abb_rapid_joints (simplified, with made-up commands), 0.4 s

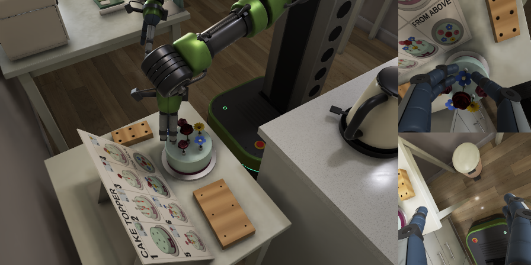R joints -3 -8 92 54 -54 90, 513 -112 108, 36 13 -92, -36 -89 -27, 126, tips 0 -75 146, 12 74 147, -12 74 147. L joints 8 31 51 29 -101 49, 621 244 121, 11 4 -99, -53 -84 -9, 23, tips 0 20 145, 12 -19 147, -12 -22 147. Torso joints 640. Base. Camera 830 725 730, -34 -55 -77, -85 53 0
T_ROB_R: MoveAbsJ [-2.8,-7.7,92.5,53.7,-53.9,89.6], v10, fine, tool0;
T_ROB_R: g_MoveTo 126.1;
T_ROB_R: Set_thumb [0.0,-74.9,145.6];
T_ROB_R: Set_index [11.5,73.7,146.7];
T_ROB_R: Set_middle [-11.5,73.7,146.7];
T_ROB_L: MoveAbsJ [7.7,30.8,50.7,29.0,-101.5,49.3], v10, fine, tool0;
T_ROB_L: g_MoveTo 22.7;
T_ROB_L: Set_thumb [0.0,19.6,145.1];
T_ROB_L: Set_index [11.5,-18.5,146.8];
T_ROB_L: Set_middle [-11.5,-21.9,146.9];
Set_torso [639.7];
Set_base [0.0,0.0,0.0];

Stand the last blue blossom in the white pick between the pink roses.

T_ROB_R: Set_index [11.5,73.6,146.8];
T_ROB_R: Set_middle [-11.5,73.6,146.8];
T_ROB_L: MoveAbsJ [7.7,31.0,49.6,28.9,-100.6,48.8], v20, fine, tool0;
T_ROB_L: g_MoveTo 19.4;
T_ROB_L: Set_thumb [0.0,17.9,144.6];
T_ROB_L: Set_index [11.5,-18.4,146.9];
T_ROB_L: Set_middle [-11.5,-18.2,146.1];
Set_base [0.0,0.1,0.0];
